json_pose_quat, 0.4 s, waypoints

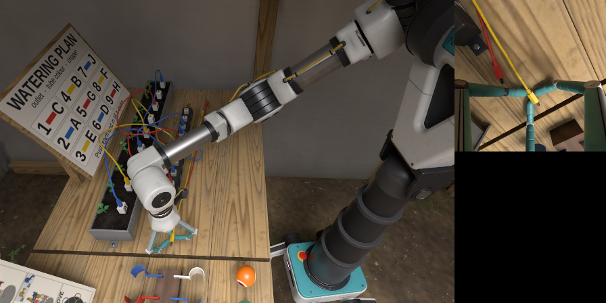R 599 -18 -21, 1 0 -100, -31 95 0, 15, tips 0 -13 167, 13 7 168, -12 7 168. Base. Camera 473 331 786, -8 -65 -76, -99 11 1
{"arm": {"position": [0.599, -0.018, -0.021], "rotation": [0.003, -0.159, 0.987, 0.001], "gripper": 0.015, "thumb": [0.000, -0.013, 0.167], "index": [0.013, 0.007, 0.168], "middle": [-0.012, 0.007, 0.168]}, "base": [0.000, 0.000, 0.000]}

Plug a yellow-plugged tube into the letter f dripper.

{"arm": {"position": [0.599, -0.018, -0.025], "rotation": [0.002, -0.158, 0.987, 0.001], "gripper": 0.000, "thumb": [0.000, -0.011, 0.165], "index": [0.007, 0.004, 0.164], "middle": [-0.007, 0.003, 0.164]}}
